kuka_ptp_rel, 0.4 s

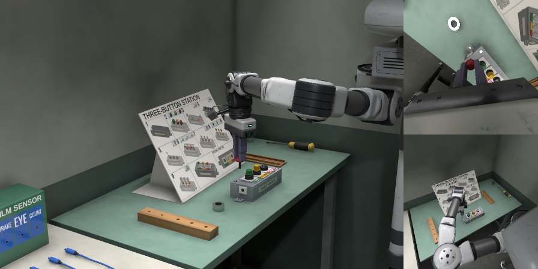R joints -87 102 87 125 78 86 -97, 597 159 143, -1 1 -100, 86 -51 -1, 18. Torso joints 629. Camera -208 1552 675, 54 -80 -28, -83 -56 -1

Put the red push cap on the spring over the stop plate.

PTP_REL {A1 13.45, A2 1.56, A3 -0.28, A4 4.98, A5 -1.02, A6 -1.94, A7 -18.24}
GRIP(13.9)
